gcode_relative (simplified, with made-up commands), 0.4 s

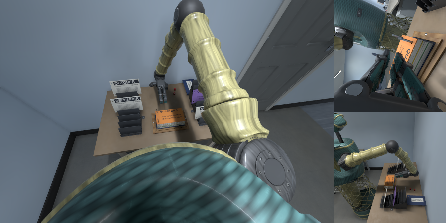R 588 -281 879, -92 36 -17, 16 -6 -98, 13. Base. Head -30 54. Camera 114 -39 1476, 51 -29 -81, -50 -87 0

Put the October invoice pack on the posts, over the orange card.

G91 G1 X25.8 Y16.0 Z86.5 A-5.1 B-13.5 C0.3 S13.0
